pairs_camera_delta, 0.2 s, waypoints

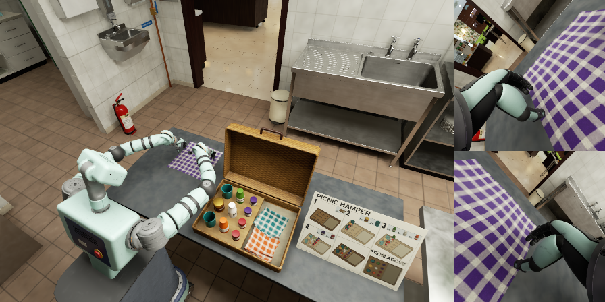R -107 59 1523, 4 72 69, 47 -62 62, 44, tips 12 11 105, 18 67 105, 3 68 105. L -299 -9 1602, 4 72 70, -47 63 -62, 44, tips 13 -11 104, 18 -67 105, 4 -67 105. Base. Camera 1944, -5 -71 -70

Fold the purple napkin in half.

R: position x=+1 y=+5 z=+9 rotation rx=+0.3 ry=+0.1 rz=-0.1 grip=+1 thumb thumb_x=+0 thumb_y=-1 thumb_z=+0 index index_x=+0 index_y=-1 index_z=+0 middle middle_x=+0 middle_y=+0 middle_z=+0 | L: position x=+2 y=+6 z=+7 rotation rx=+0.3 ry=+0.1 rz=-0.1 thumb thumb_x=+0 thumb_y=+0 thumb_z=+0 middle middle_x=+0 middle_y=-1 middle_z=+0 | base forward=+0 left=+0 turn_left=+0.0
